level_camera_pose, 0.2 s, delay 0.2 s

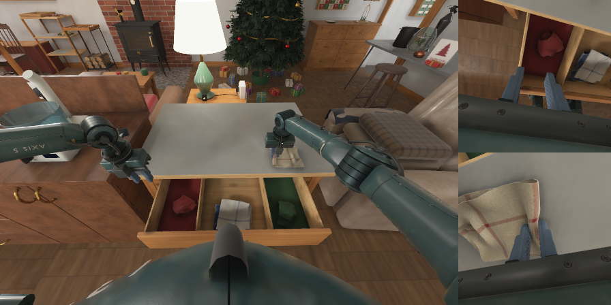R 209 545 535, 4 99 15, -100 3 4, 15. L -280 449 328, 10 99 9, 100 -10 1, 34. Base. Head 0 45. Camera 1320, 0 71 71, 100 0 0
R552636384504599515400503504015 L430612332510599509600490501034 B500500500 E500500

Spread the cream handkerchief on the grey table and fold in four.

R554637384504599514400503504009
